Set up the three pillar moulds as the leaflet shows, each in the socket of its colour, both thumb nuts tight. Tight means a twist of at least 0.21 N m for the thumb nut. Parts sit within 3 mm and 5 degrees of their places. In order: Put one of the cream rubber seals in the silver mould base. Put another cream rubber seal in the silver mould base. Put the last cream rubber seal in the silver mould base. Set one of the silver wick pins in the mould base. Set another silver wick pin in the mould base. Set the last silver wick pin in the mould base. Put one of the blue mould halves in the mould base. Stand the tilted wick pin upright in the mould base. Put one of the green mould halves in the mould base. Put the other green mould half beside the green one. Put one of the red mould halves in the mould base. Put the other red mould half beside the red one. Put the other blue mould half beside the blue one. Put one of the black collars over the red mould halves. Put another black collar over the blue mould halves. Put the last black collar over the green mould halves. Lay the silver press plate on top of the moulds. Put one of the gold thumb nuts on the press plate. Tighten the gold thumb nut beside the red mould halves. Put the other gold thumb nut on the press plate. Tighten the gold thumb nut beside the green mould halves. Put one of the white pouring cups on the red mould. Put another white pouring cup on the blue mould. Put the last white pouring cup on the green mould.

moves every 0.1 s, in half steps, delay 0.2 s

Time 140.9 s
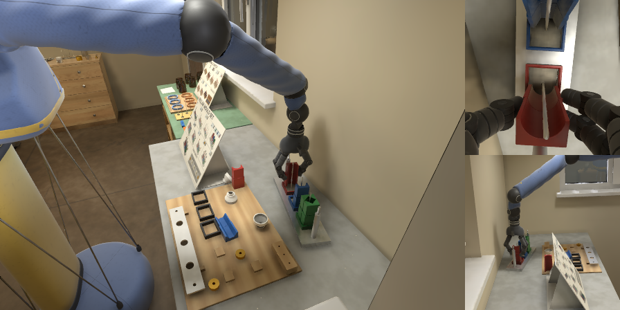C532 R554653462501600501401501487043t500467676i515532678m485532678e481512396

R496504502
hold
R498496500
R498496500
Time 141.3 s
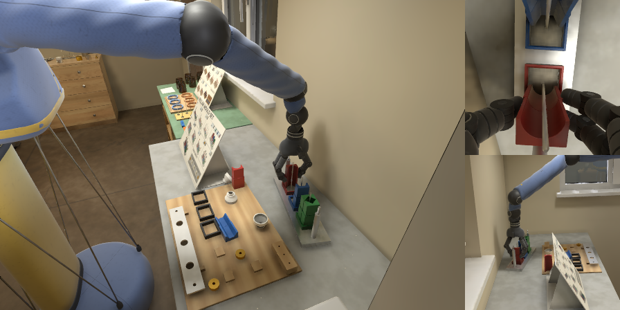C532 R553655462501600501401501487043t500467676i515532678m485532678e481513397

hold
Rt500509497i500493498m500492498
Rt500503499i500498499m500497499
Rt500499500i500501500m500501500
Rt500498500i500502500m500502500
Rt500497500i500503500m500503500
Rt500496500i500504500m500504500
Rt500497500m500504500
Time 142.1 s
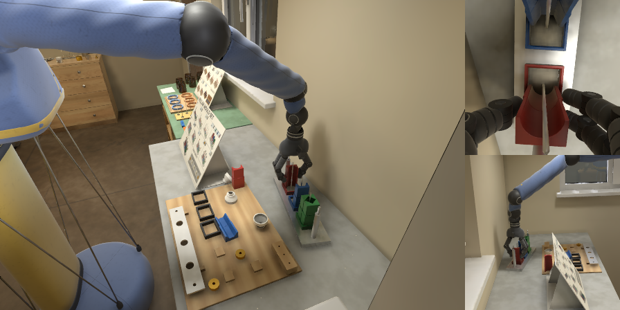C532 R554655462501600501401501487048t500464676i515534678m485534678e481513397

hold
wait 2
R498494500
R498484500
R496470500
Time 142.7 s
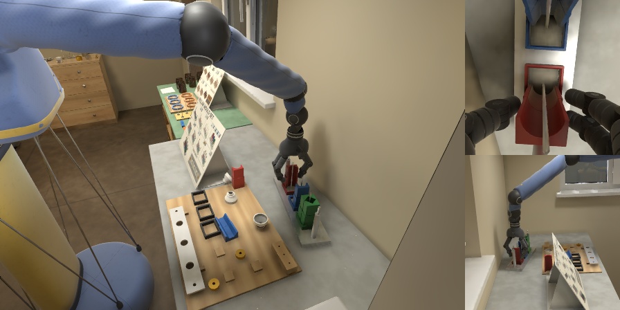C532 R554655462501600501401501487054t500461676i515537678m485538678e481513397

R496450502
R494432502t500499500i500502500m500501500
R490412503500498502500
R476404502500496502500t500499500
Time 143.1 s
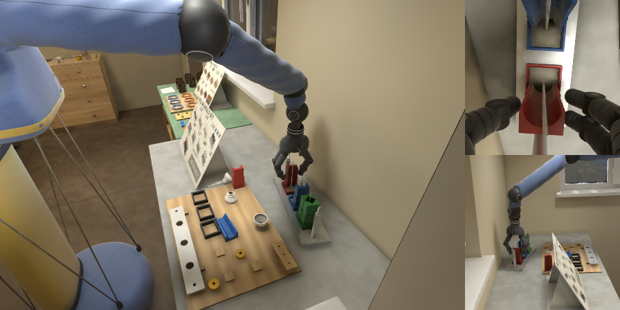C532 R554648462501600501401502487055t500461676i515537678m485538678e482507394

R454410507502494502500
R430428509504492504500e497452448
R406456510506490504500e492468444
R391478513508486503500e490486439
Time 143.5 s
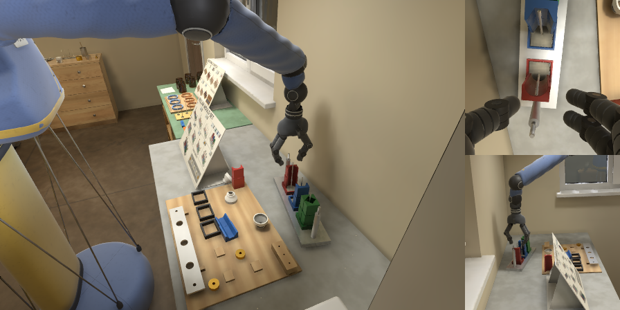C532 R547630463501600503401502484057t500460676i515539678m485539678e481494383

R379502516510484505500e490504443
R377516514510484505500
R379526516508486505500
R385538513508486505500
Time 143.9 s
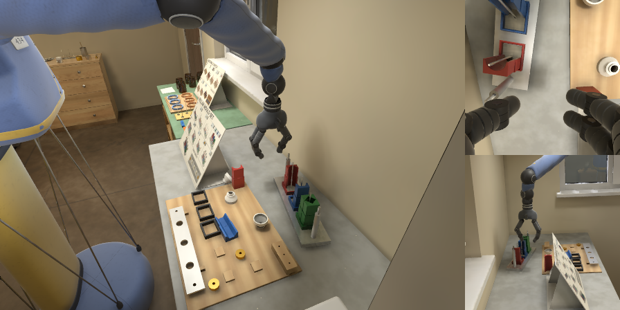C532 R522627466499600509404502473057t500460676i515539678m485539678e479492370

R407540512508488505500
R428540509506492506500
R456534505e502524500
R478524503502498502500
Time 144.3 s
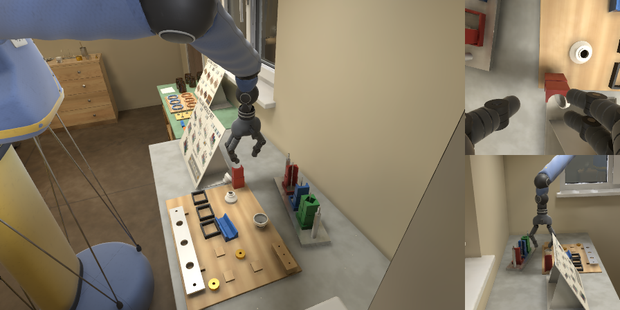C532 R504634468496599514406501466057t500460676i515539678m485539678e478499364

R490512503
R494504500
hold
hold
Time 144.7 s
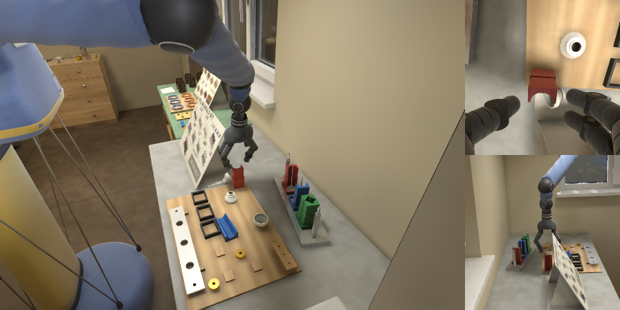C532 R500639468494599515406500465057t500460676i515539678m485539678e478500365

hold
R498508502
R498522502
R498538502
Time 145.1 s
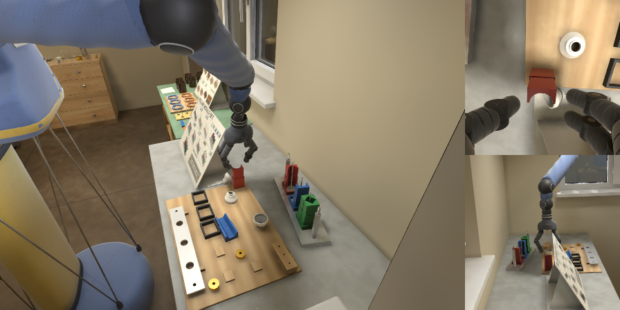C532 R500640468494599515406500465057t500460676i515539678m485539678e478501365

R500546502
R498552500
R498550500500502498500
R498546500e501530514
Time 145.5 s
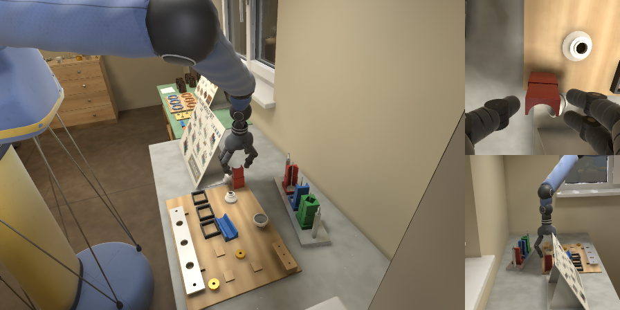C532 R500651468494599515406499465057t500460676i515539678m485539678e478507367

R498538502
R496526502
R496516500
hold
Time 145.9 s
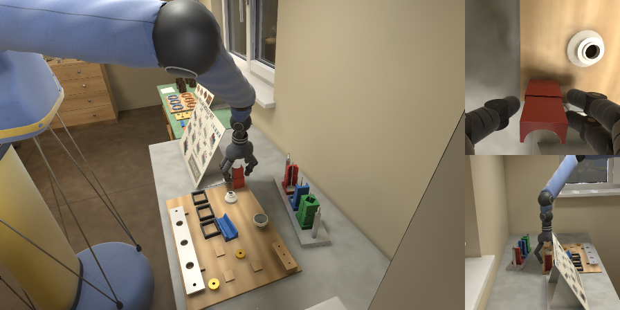C532 R500659469494599515406500465057t500460676i515539678m485539678e478512370

hold
Rt500504500i500496500m500496500
Rm500495500
Rt500504500i500496500m500495500
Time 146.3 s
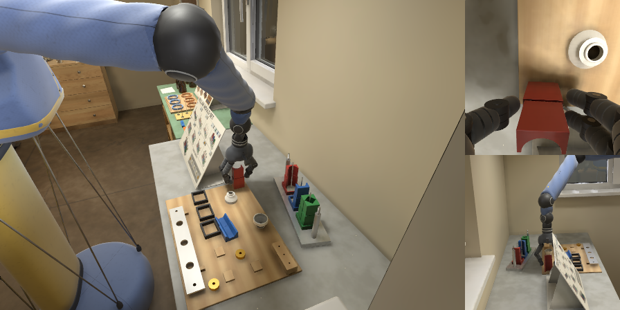C532 R500659468495599515406500465055t500461676i515538678m485538678e478512369

Rt500504500i500496500m500495500
Rt500504500i500496500m500496500
Rt500500501i500496500m500499500
Rt500503499i500499500m500497499
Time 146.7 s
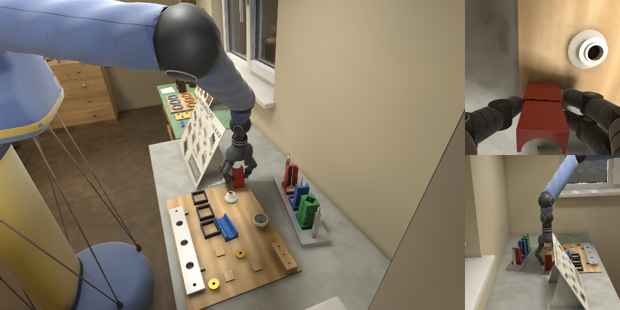C532 R500659468495599515406500465046t500465677i515533678m485533678e478512369

Rt500508498i500495499m500493498
Rt500514496i500492498m500489497
Ri500491497
Rt500514497i500490498m500488498
Rt500514496
Rm500488497
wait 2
R498484502
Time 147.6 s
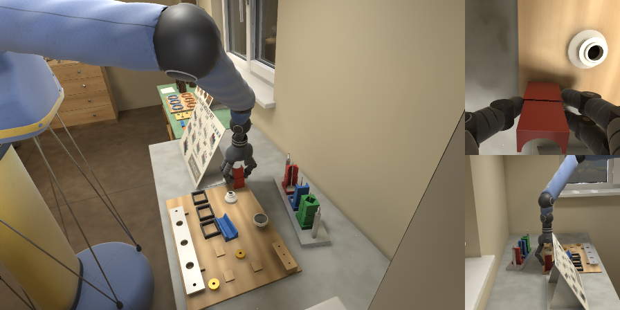C532 R500659468495599515406500465043t500467676i515532678m485532678e478512369

R500468502t500513497i500491498m500489498
R506446500
R512428497500502500500
R529416490500504500500e499454482
R551410485500506500500t500512497m500489497e499450484
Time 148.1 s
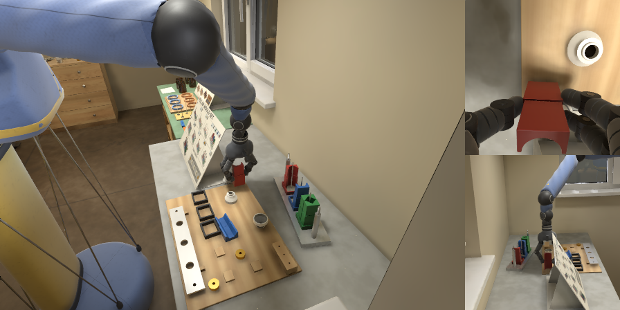C532 R501650468495599515406500466043t500467676i515532678m485532678e478507367

R573412477498508502500t500511497i500492498m500490497
R587414474498510502500
R594422470500510500500
R600424469500512498500e500462502
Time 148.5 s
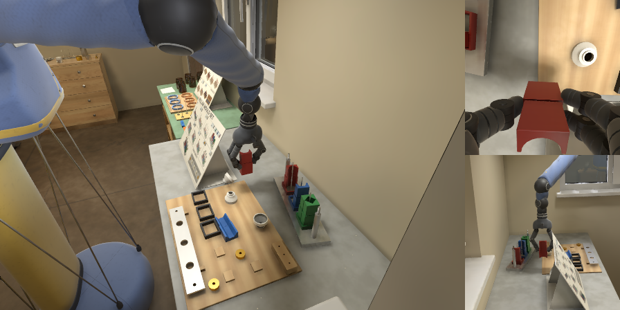C532 R513634464495599515405500470043t500467676i515532678m485532678e477497363

R602428467498512498500
R602436471498512500500
R600460469500512500500
R594482472500512498500
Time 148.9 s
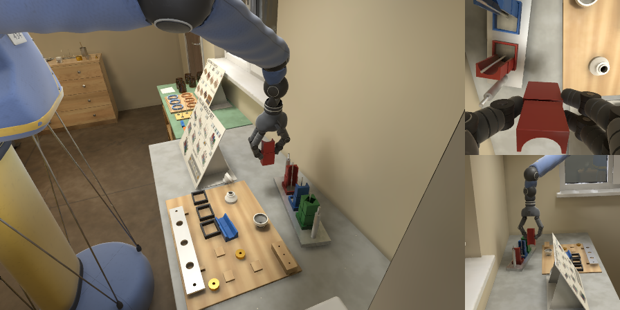C532 R534620458496599515402500478043t500467676i515532678m485532678e478490364

R573520475498508498500
R551550483498506498500
R527574490
R510584499
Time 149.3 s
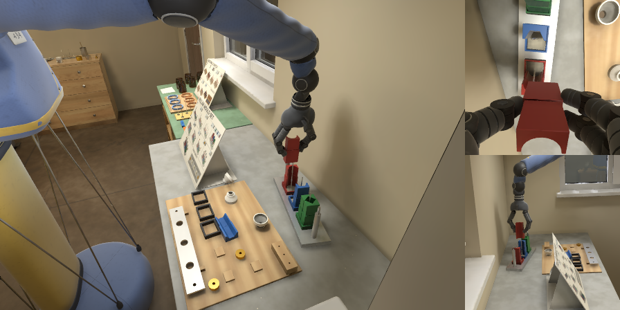C532 R554622452496599516401499486043t500467676i515532678m485532678e479494371

R498584504
R492576507e504554528
R493564509e502544528
R494550506
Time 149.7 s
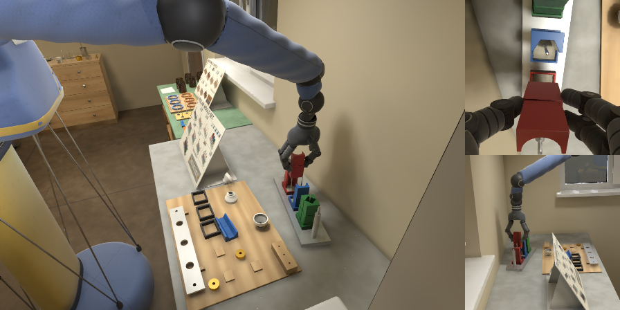C532 R555639452497599515401499486043t500467676i515532678m485532678e480504377

R496532506
R494526504
R498510504
hold
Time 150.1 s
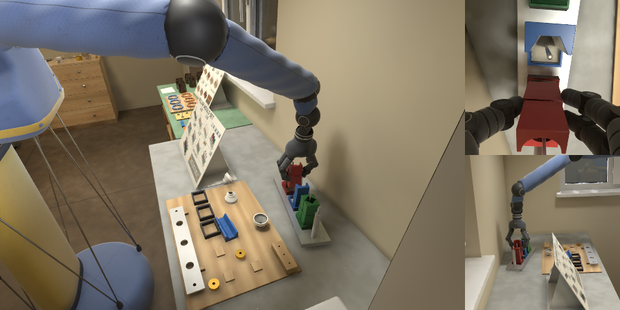C532 R555648453497599515401499486043t500467676i515532678m485532678e480510380

hold
hold
R496498502
R494500504
R494504506498502498500
